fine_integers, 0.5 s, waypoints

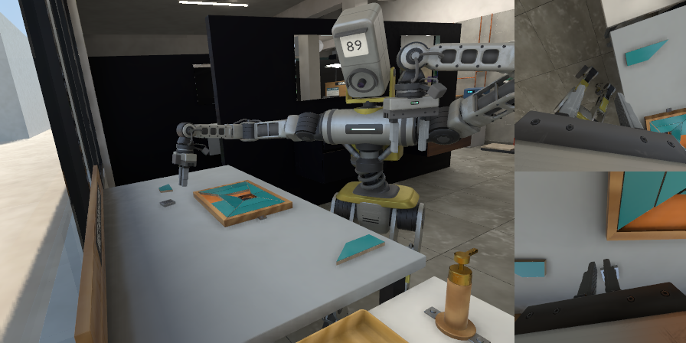R 344 -638 63, 22 -6 -97, 27 96 0, 14. L 299 160 226, 0 0 -100, 52 -85 0, 55. Base. Camera 1110 275 386, -79 -56 -25, -56 82 -8
34390,-63825,6266,3971,28871,-399,1374,29940,16026,22568,30239,8475,-36,5515,0,0,0

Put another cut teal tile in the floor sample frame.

31037,-78559,5019,13743,24610,-2545,1374,29919,16094,22562,30254,8557,-53,5515,0,-1,-3
